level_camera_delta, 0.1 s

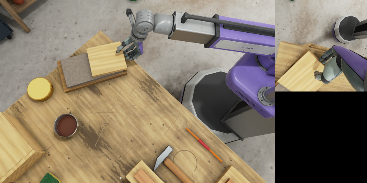R -60 918 460, -75 60 -27, 57 80 21, 36, tips 15 22 122, 21 74 123, 4 73 123, -12 73 120, -27 75 107. Camera 999, 1 96 29, 100 -1 0

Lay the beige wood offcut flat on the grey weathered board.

R474500492500500500499t500500500i500500500m500500500r500500500l500500500
